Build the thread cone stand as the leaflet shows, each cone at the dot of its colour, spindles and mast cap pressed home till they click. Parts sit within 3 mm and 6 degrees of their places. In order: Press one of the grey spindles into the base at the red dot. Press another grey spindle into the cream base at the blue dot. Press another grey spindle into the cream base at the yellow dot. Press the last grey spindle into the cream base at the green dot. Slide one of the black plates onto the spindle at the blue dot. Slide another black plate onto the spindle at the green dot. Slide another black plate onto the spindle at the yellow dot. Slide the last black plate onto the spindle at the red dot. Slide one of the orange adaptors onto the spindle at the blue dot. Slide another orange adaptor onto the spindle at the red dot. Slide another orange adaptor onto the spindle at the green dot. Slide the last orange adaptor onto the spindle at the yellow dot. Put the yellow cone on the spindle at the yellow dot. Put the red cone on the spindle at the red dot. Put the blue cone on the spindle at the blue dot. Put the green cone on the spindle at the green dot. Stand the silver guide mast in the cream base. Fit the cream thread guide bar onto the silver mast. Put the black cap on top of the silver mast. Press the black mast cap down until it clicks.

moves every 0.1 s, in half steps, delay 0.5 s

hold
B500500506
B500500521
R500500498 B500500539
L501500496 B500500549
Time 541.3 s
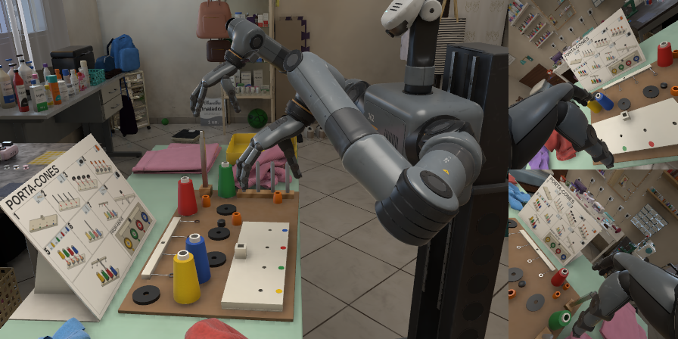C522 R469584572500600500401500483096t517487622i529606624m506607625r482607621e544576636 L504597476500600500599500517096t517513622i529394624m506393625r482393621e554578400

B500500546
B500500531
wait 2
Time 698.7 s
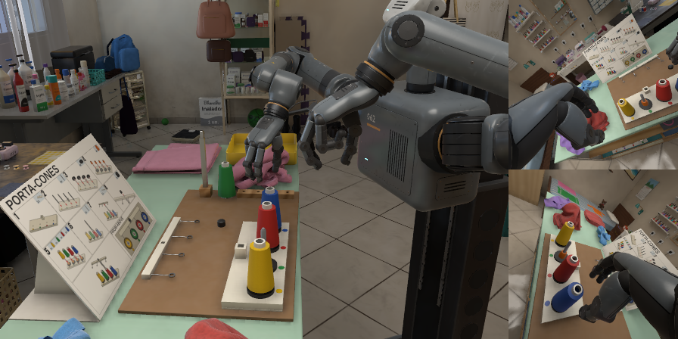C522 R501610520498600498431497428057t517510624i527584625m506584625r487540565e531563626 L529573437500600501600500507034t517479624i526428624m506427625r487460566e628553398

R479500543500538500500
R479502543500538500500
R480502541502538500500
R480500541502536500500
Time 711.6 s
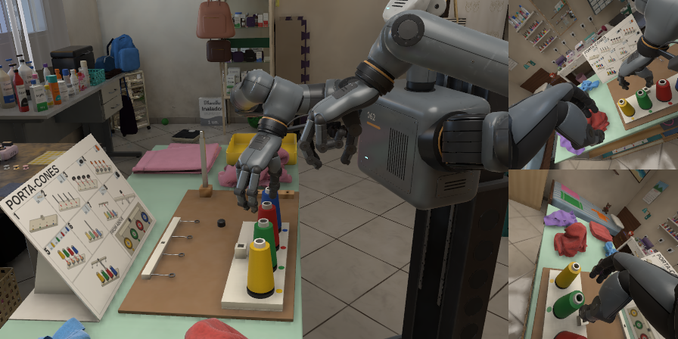C522 R498607472500600499435499424056t517511623i527583625m506583625r487541567e494579576 L529573437500600501600500507034t517479624i526428624m506427625r487460566e629550399

R502500500e503478505 Le511460506
Re503476505 Le509460505
Re503478505 Le507460505
Re504480503 Le506462503
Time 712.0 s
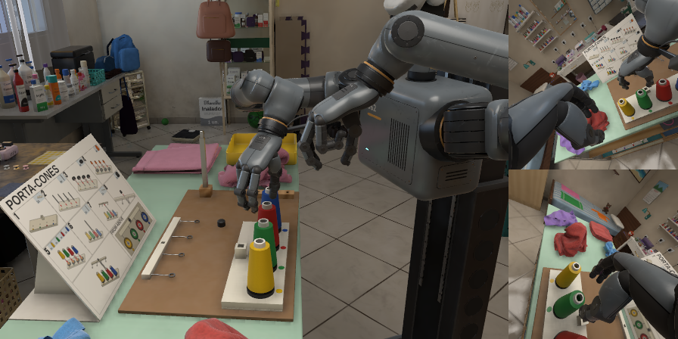C522 R498607472500600500435500424056t517511623i527583625m506583625r487541567e494576576 L529573437500600501600500507034t517479624i526428624m506427625r487460566e631546400

Re502480502 Le504466503
R502500500e502484502 L500498500e504472503
Re502488502 Le502478502
R500498500
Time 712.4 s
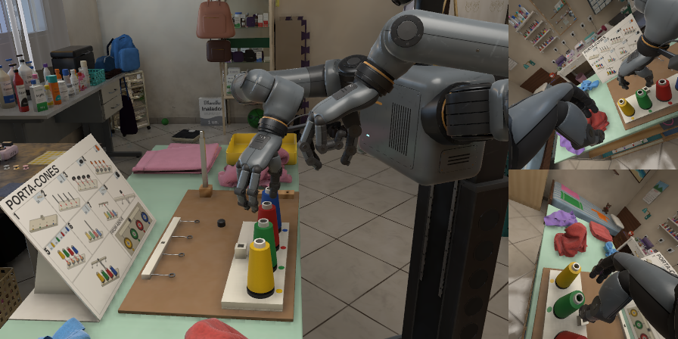C522 R498607471500600499435499424056t517511623i527583625m506583625r487541567e495571577 L529573437500600501600500507034t517479624i526428624m506427625r487460566e633537401

R500498500e500494500 Le500490500
hold
hold
hold
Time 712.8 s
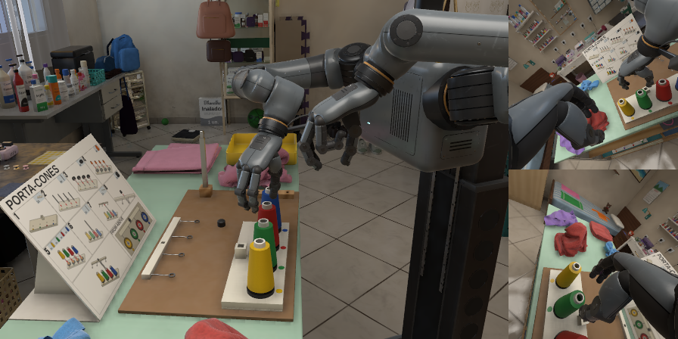C522 R498607472500600500435500424056t517511623i527583625m506583625r487541567e495567578 L529573437500600501600500508034t517479624i526428624m506427625r487460566e634530401

hold
R494480515500508500500t500504501i500497500m500495500
R487462534500518500500t500510501i499491500m500490500
R477460559500528500500t500512500i499488500m500488499
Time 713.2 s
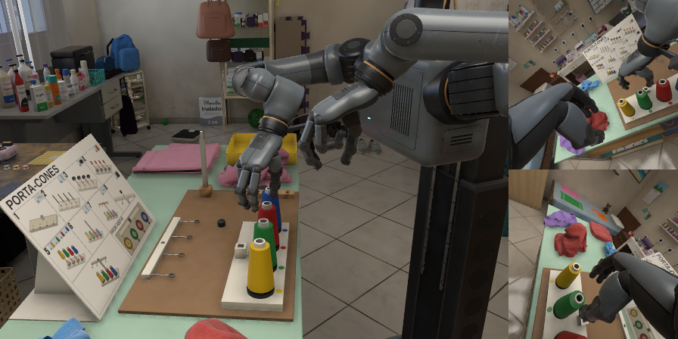C522 R498607471500600500435499424056t517511623i527583625m506583625r487541567e496565578 L529573437500600501600500508034t517479624i526428624m506427625r487460566e634527401

R470468580500534500500t500501499i500499499m500498499
R465476586500536502500t500508498i500496499m500495498r500500498
R467484582500538502500t500503500i500496500m500497500r500499500
R470490576500538502500i500496500
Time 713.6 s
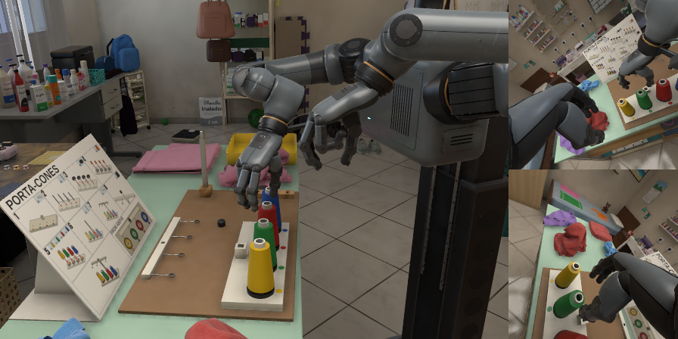C522 R497605474500600499432499427052t517513624i527581625m506581625r487541567e496563581 L529573437500600501600500508034t517479624i526428624m506427625r487460566e634527401

R471490572500538500500t500501500i500499500r500500501
R471490568502538500500t500510498i500496499m500495499r500501498
R471490568502538502500t500502500i500499500m500499500r500501500
R474492567502538502500t500508499i500496500m500496499r500500498
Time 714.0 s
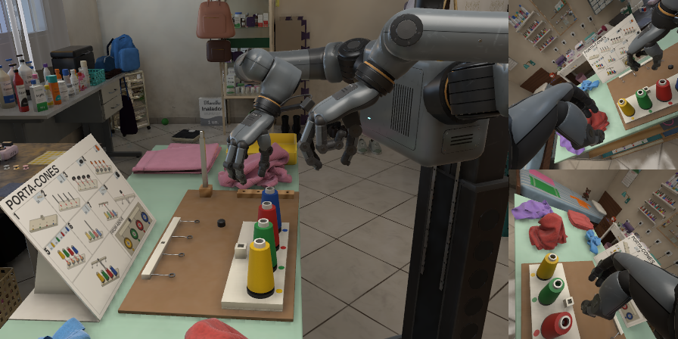C522 R491598490498600499415498447034t517522623i526574624m506572624r487541566e500558594 L529573437500600501600500508034t517479624i526428624m506427625r487460566e634527401

R474492565500538502500t500495501i500501501m500503501r500500501
R474492563500538502500
R474492563502538502500m500503501
R474492563502538500500
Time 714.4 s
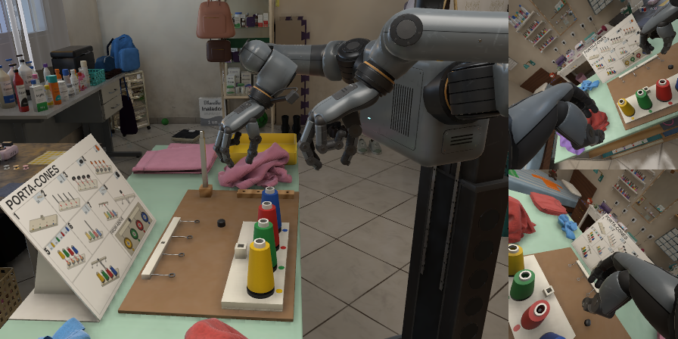C522 R484596506497600499404497473024t517528622i526569624m506568624r487541566e505553604 L529573437500600501600500508034t517479624i526428624m506427625r487460566e635527401

R474492563502538500500
R474492563502538502500
R474490563502538502500
R474490563502538500500
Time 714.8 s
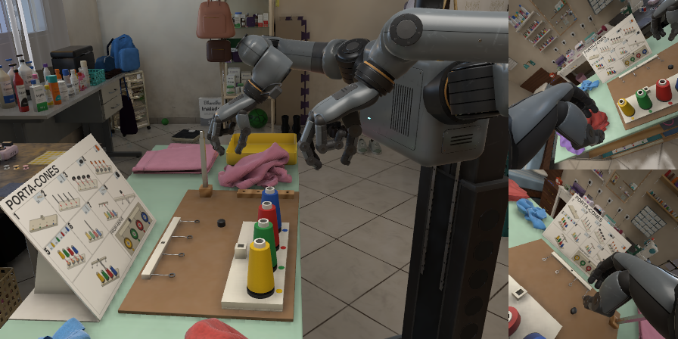C522 R479594519496600499400496498026t517526623i526569625m506569625r487541566e509550609 L529573437500600501600500508034t517479624i526428624m506427625r487460566e634527401

R474492565502538500500
R472492565502538502500
R472492565502538502500
R471490568502538502500
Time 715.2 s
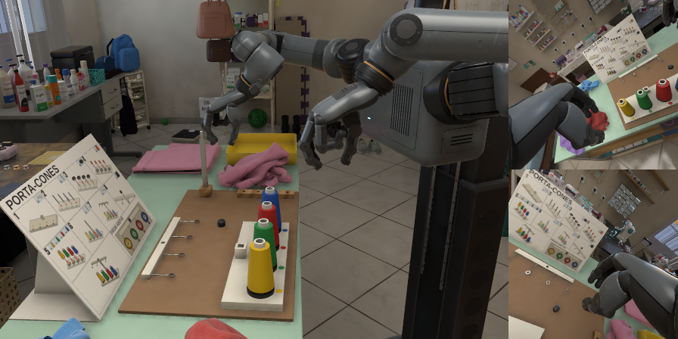C522 R474593533495600501404495527029t517524623i526570625m506570625r487541567e513547614 L529573437500600501600500508034t517479624i526428624m506427625r487460566e634527401

R471490572502538500500
R470492574502538500500
R468498576502538502500
R468514578504538503500
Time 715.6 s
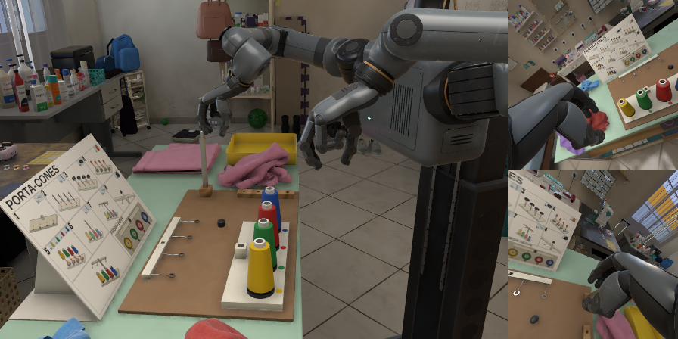C522 R468591547495600503416494553029t517524623i526570625m506570625r487541567e517544618 L529573437500600501600500508034t517479624i526428624m506427625r487460566e634527401

R470530576504536501500
R477556557502532500500
R484578536502526500500
R494574515502514500500
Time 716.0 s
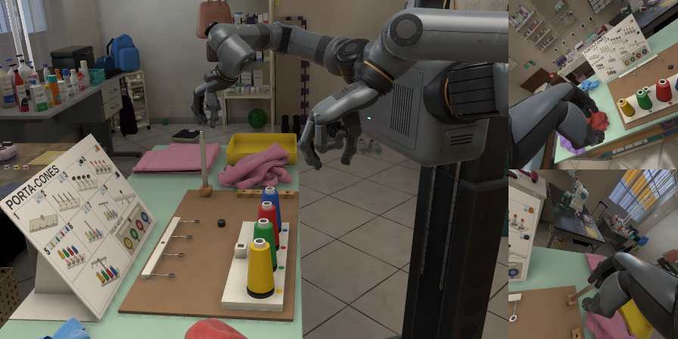C522 R461589565495600505437493577029t517524623i526570625m506570625r487541567e522542621 L529573437500600501600500508034t517479624i526428624m506427625r487460566e634527401

R498554502
R502532498
R502512498
R502504500
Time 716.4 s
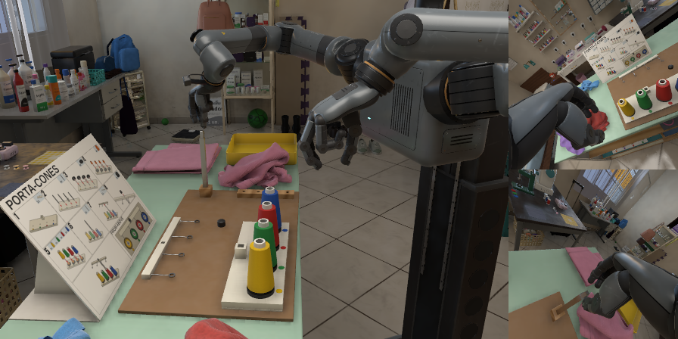C522 R456595578496600508457491590029t517524623i526570625m506570625r487541567e522543622 L529573437500600501600500508034t517479624i526428624m506427625r487460566e634527401

hold
hold
hold
hold
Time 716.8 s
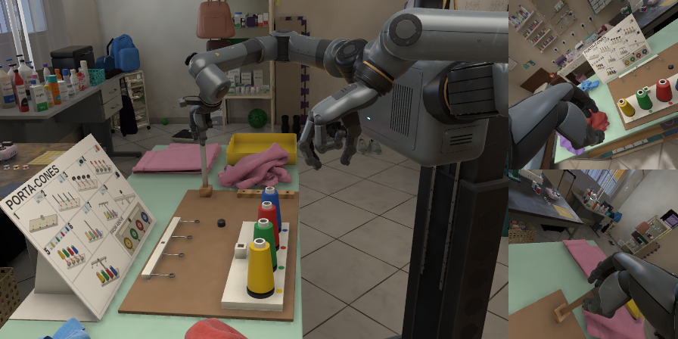C522 R455608580497600509463490592029t517524623i526570625m506570625r487541567e520548621 L529573437500600501600500508034t517479624i526428624m506427625r487460566e634527401

hold
R500498500
hold
R500498500
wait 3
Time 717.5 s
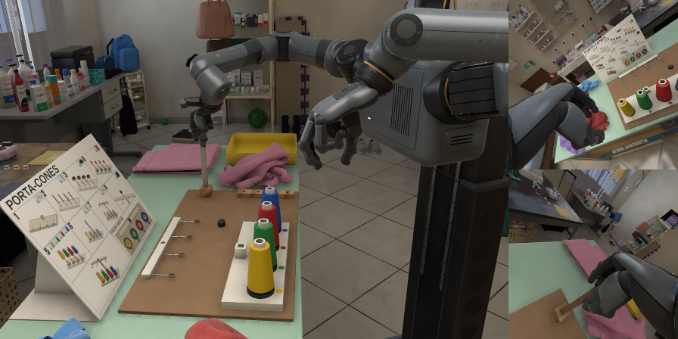C522 R455608580497600509463490592029t517524623i526570625m506570625r487541567e521548621 L529573437500600501600500508034t517479624i526428624m506427625r487460566e634527401

R500508500t500505500i499494500m500495500
R500518500498502500500
R500526500t500505500i499494500m500494500
R500528500t500504500i499494500m500494500
R500524502t500504500i499494500m500494500
R500516502t500504500i499493499m500494499
R502510500t500504500i499493499m500494499
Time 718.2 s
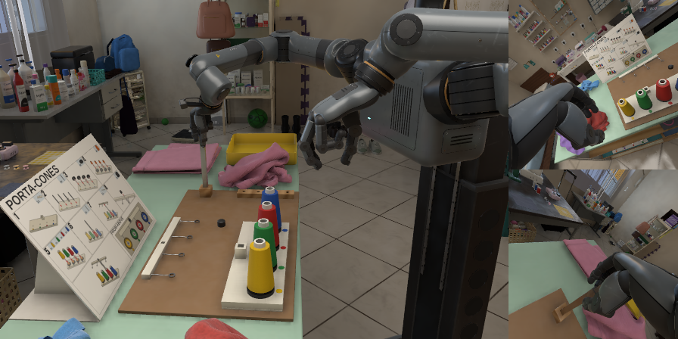C522 R455609580497600509463490592024t517526623i525567625m506568625r487541567e520549621 L529573437500600501600500508034t517479624i526428624m506427625r487460566e634527401

Rt499504500i499494500m500495500
R500500498t499499500i500496500m500501500
Rt500509497i500497498m500496498r500500499
Rt502519493i500494496m500491495r500500497
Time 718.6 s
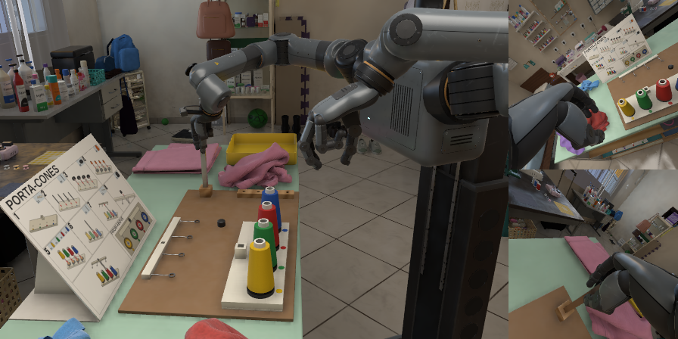C522 R455615581497600508463491593010t517532624i524558625m506559625r487541567e520551621 L529573437500600501600500508034t517479624i526428624m506427625r487460566e634527401

Rt503520493
Rt502516494i500496498r500500497
Rm500489495r500500497
Ri500495499r500500497
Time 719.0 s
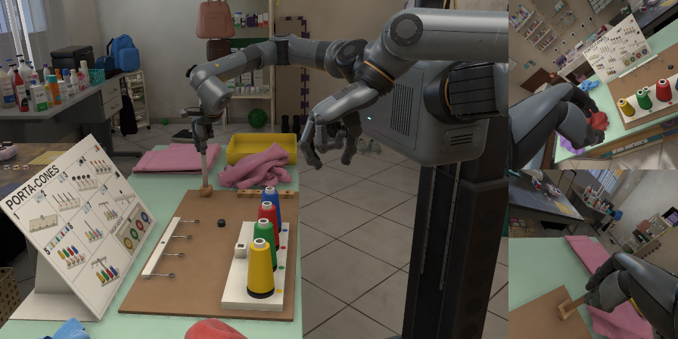C522 R455615580497600508463491593006t517533624i524552624m506558625r487541566e520551621 L529573437500600501600500508034t517479624i526428624m506427625r487460566e634527401

Rt501515495r500500497
hold
Rr500501497
R500496500
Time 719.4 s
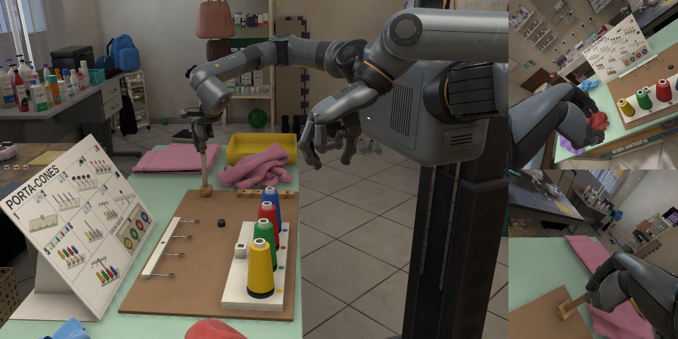C522 R455615580497600508463491593002t517536623i524552623m506558625r487541563e520551621 L529573437500600501600500508034t517479624i526428624m506427625r487460566e634527401

R500480500
R500462500r500501498
R502454500
R502450498t502517494i500495498
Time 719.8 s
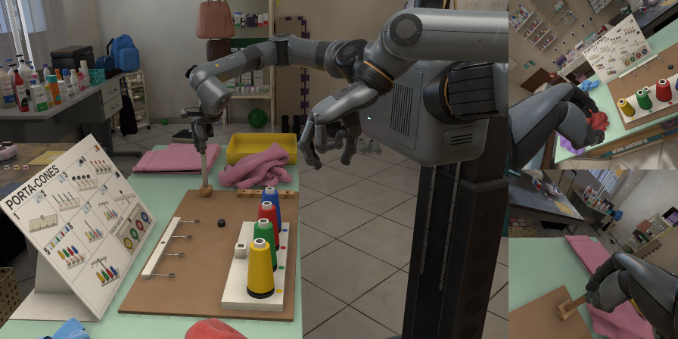C522 R455615580497600508463491593002t517536623i524551624m506558625r487541560e520551621 L529573437500600501600500508034t517479624i526428624m506427625r487460566e634527401

R504450484500492502500t502519493i500494497m500487494
R509454467497482504500t502522492i499493497m500486493
R517464444495472503500t502523490i499493496
R523476427495466503500i499492496m500484492
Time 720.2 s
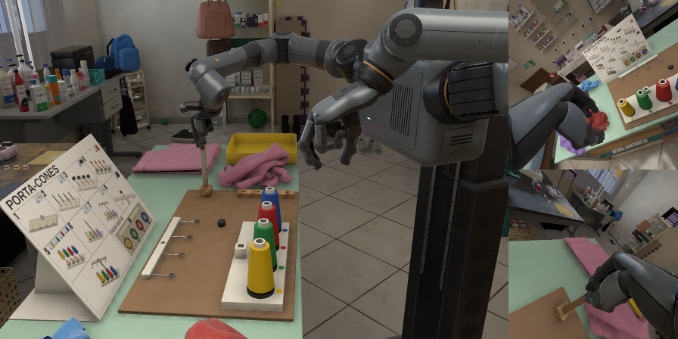C522 R455609580497600508463491593002t517536623i524551624m506558625r486542556e521549621 L529573437500600501600500508034t517479624i526428624m506427625r487460566e634527401

R524488423495466505500
R523494427493464505500
R521498430493464503500
R520498434493464503500
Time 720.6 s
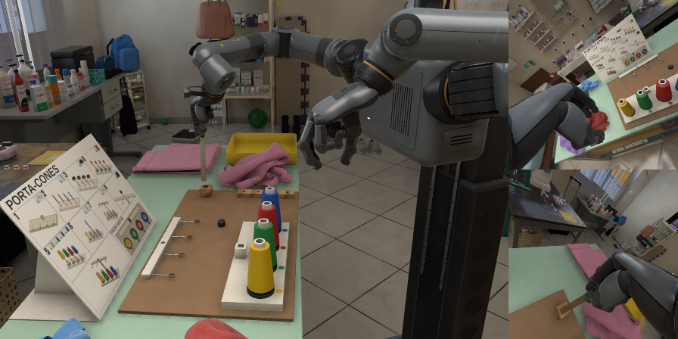C522 R457599573494600506452492588002t518536623i524551623m506558625r486543556e521545621 L529573437500600501600500508034t517479624i526428624m506427625r487460566e634527401

R520498436491464503500
R519498440492464501500
R517498442492464501500
R517498442492464501500
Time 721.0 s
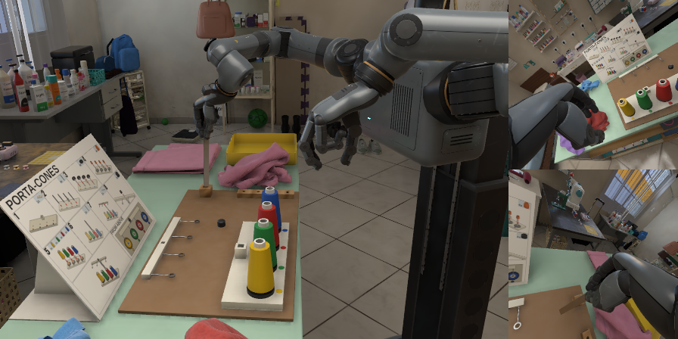C522 R461598559490599501433493574001t518537623i524551623m506558625r486543556e520546620 L529573437500600501600500508034t517479624i526428624m506427625r487460566e634527401

R517498442492464501500
R517498440492464501500
R517498440492464501500
R517498440492464501500
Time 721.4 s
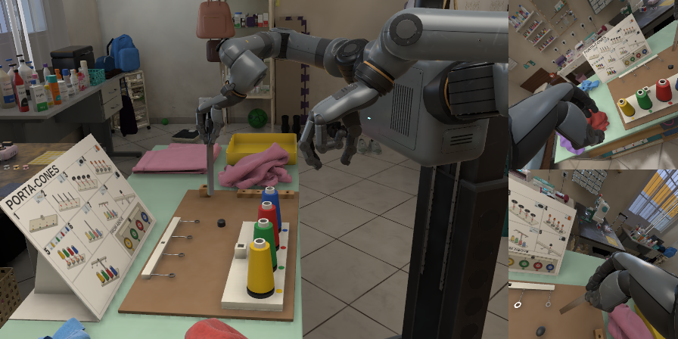C522 R465598545489599493416495554001t518537623i524551623m506558625r486543556e519546620 L529573437500600501600500508034t517479624i526428624m506427625r487460566e634527401

R517498440492464499500
R518498438492464499500t502522491i499493497m500483491
R518498436492464499500
R518498432492464497500
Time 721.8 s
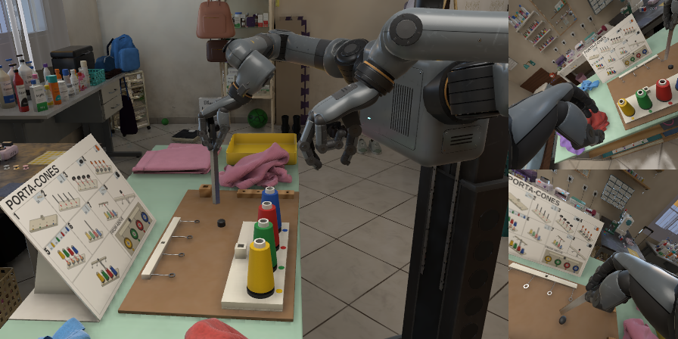C522 R469597531492598485404496529001t518537623i524551623m506558625r486543556e518548619 L529573437500600501600500508034t517479624i526428624m506427625r487460566e634527401

R519498428492464497500
R520500424492464497500
R520504422492468497500
R521508428494472497500
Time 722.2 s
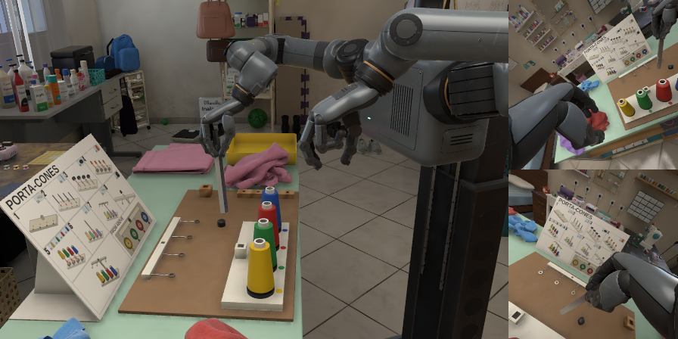C522 R472597517497598478400498502001t518537623i524551623m506558625r486543556e515550616 L529573437500600501600500508034t517479624i526428624m506427625r487460566e634527401

R513516451496480497500
R508524475496490497500
R503518492
R502510500
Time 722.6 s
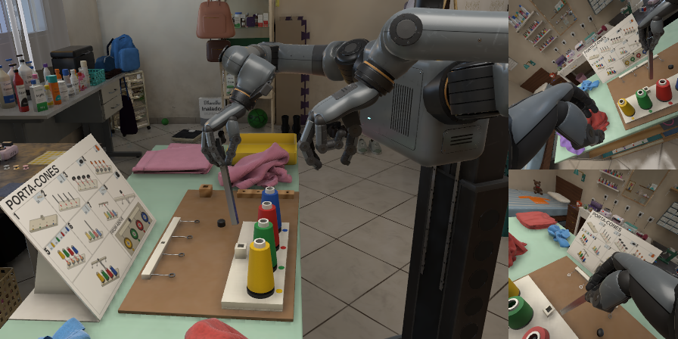C522 R477597501506596474403500475001t518537623i524551623m506558625r486543556e509555610 L529573437500600501600500508034t517479624i526428624m506427625r487460566e634527401

hold
hold
Rt501522491i499493498m500482490
hold
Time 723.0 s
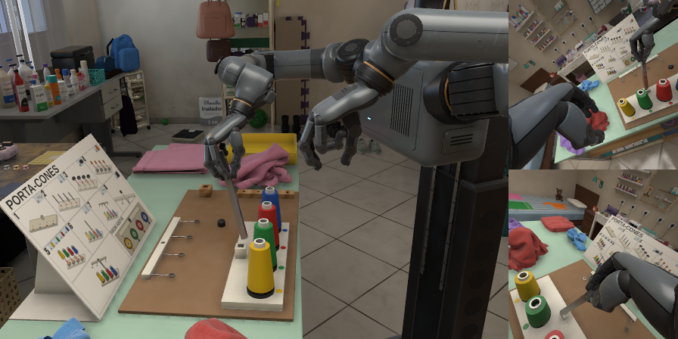C522 R479601492512595473407501464001t518537623i524551623m506558625r486543556e505561603 L529573437500600501600500508034t517479624i526428624m506427625r487460566e635527401

R500500502500500502500
R498504500499496504500
R498508498499492506500
R498510498
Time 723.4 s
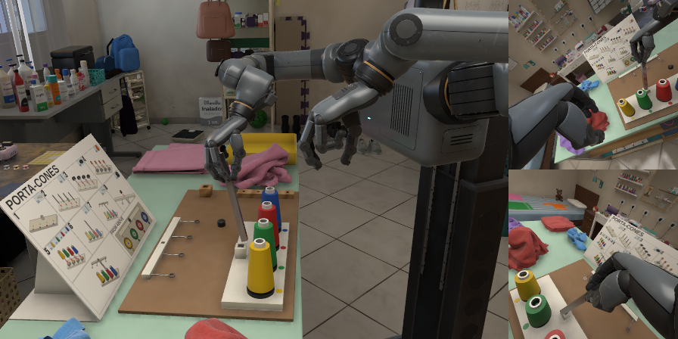C522 R479602492511595472407501464001t518537623i524551623m506558625r486543556e505561603 L529573437500600501600500508034t517479624i526428624m506427625r487460566e634527401

R500510500500498502500
R500506502
R497504504
R495502505
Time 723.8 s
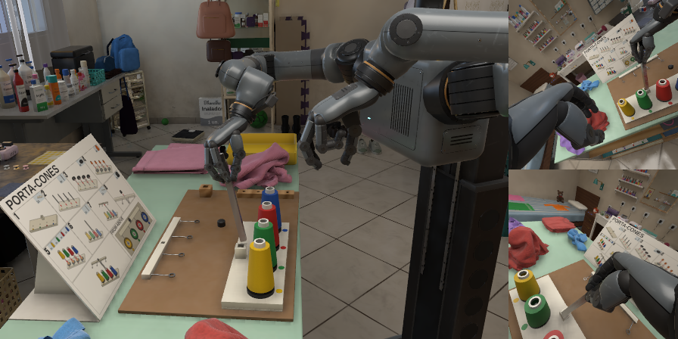C522 R479603492510596472408499462001t517536623i524551624m506558625r486543556e505561604 L529573437500600501600500508034t517479624i526428624m506427625r487460566e634527401

R495502507
R493500509
R493500509502500500500
R500500502504500503500
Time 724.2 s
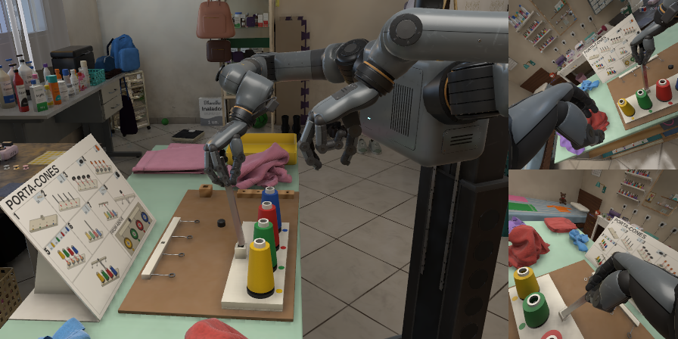C522 R479605492509596472408497460001t517536623i524551624m506558625r486543556e506562604 L529573437500600501600500508034t517479624i526428624m506427625r487460566e634527401

R507500493505500505500
R515500480513500510500
R520500473518500515500
R525500467520500515500
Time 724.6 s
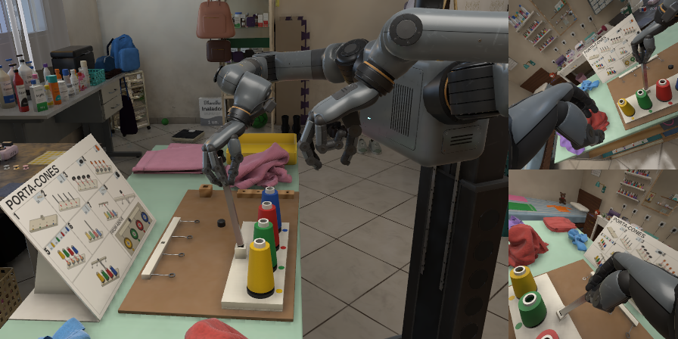C522 R477605494509596473408497460001t517536623i524551624m506558625r486543556e507562606 L529573437500600501600500508034t517479624i526428624m506427625r487460566e634527401

R527502466520500515500
R527504466520500517500
R525506469520500517500
R517512480
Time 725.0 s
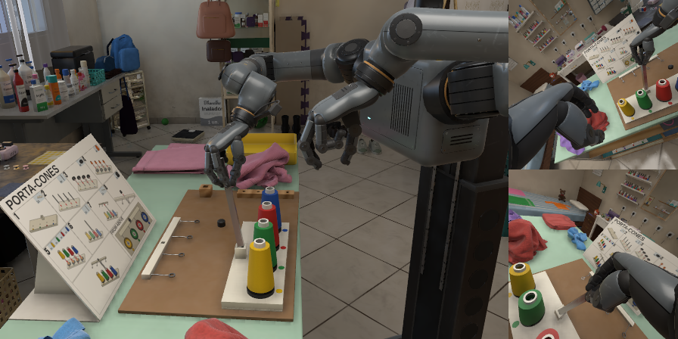C522 R479605491504598479409495460001t517536623i524551624m506558625r486543556e504562602 L529573437500600501600500508034t517479624i526428624m506427625r487460566e634527401

R507516493504498503500
R500520502i500495497m500481489
R499520504t501516495i500498499m500484491
R500514502t501515495
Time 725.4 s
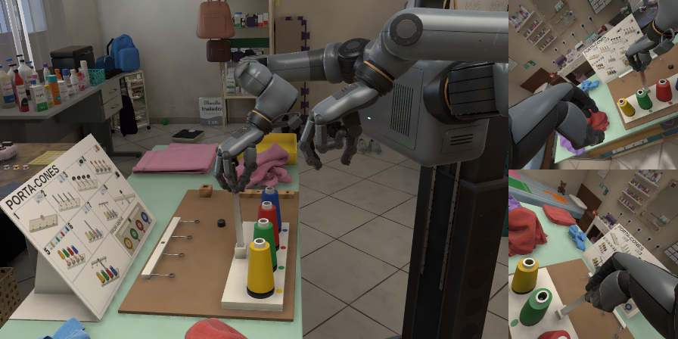C522 R485606484491599496409490459001t517536623i524551624m506558625r486543556e497562585 L529573437500600501600500508034t517479624i526428624m506427625r487460566e634527401

hold
Ri500498499
hold
Rt500512496m500488494
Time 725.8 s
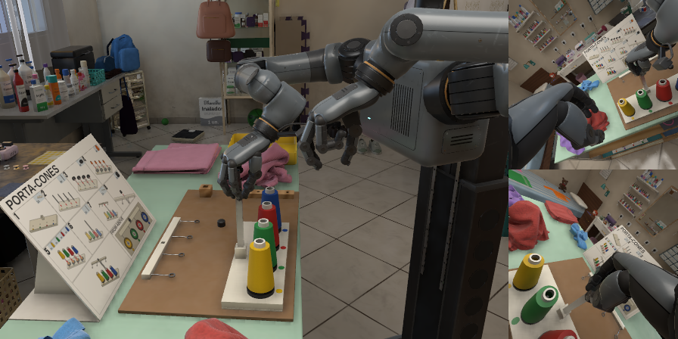C522 R486610483490599498410489458002t517536623i524551623m506558624r486543556e496563583 L529573437500600501600500508034t517479624i526428624m506427625r487460566e634527401

R500498500t500504499i500499500m500496498
R500496500t500499500i500501500m500501500
Rt500499500i500501500m500501500
Rt500498500i500502500m500501500
Rt500498500i500503500m500502500
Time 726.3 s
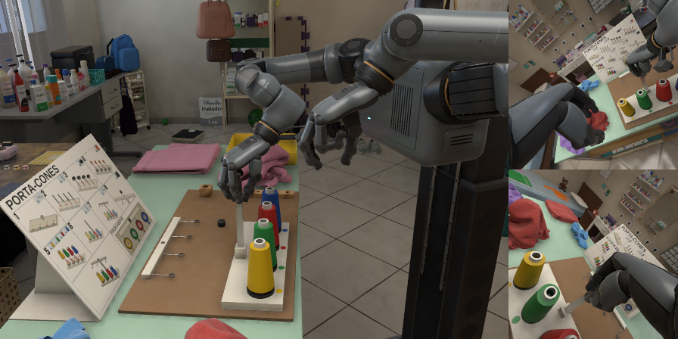C522 R486611483490599497410490458002t518536623i524552624m506558624r486543556e496564583 L529573437500600501600500508034t517479624i526428624m506427625r487460566e634527401

Rt500495499i501508500m500505499r500499502
R500500500t500490500i501515501m500511499r500499505
R500496500t499488500i502516501m500511500r500497506
R500478500t499492500r500498506
